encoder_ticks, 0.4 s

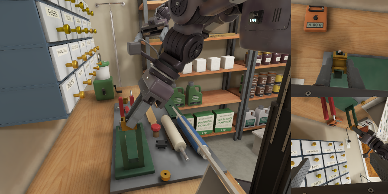R joints -2 67 18 125 -58 17 -103, 475 -203 337, 48 75 -45, -81 58 11, 110. L joints 97 42 -108 106 -56 -33 -31, 589 149 176, 61 0 -79, 0 -100 0, 24. Torso joints 843. Base. Camera 596 495 371, -12 -92 -38, -99 16 -7
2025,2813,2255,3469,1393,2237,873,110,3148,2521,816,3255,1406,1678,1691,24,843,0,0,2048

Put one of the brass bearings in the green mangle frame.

2021,2812,2262,3472,1390,2237,874,110,3144,2526,814,3257,1412,1679,1686,0,842,0,0,2048
